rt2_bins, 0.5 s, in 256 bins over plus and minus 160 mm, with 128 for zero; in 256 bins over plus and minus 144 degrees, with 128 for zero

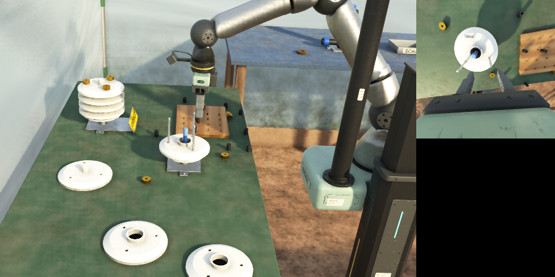R 67 551 173, 0 0 -100, 100 -8 0, 54. Base. Camera -1235 608 774, 88 -6 -47, -3 -100 6

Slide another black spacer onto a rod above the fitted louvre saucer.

0 170 65 62 128 128 128 130 128 128 128
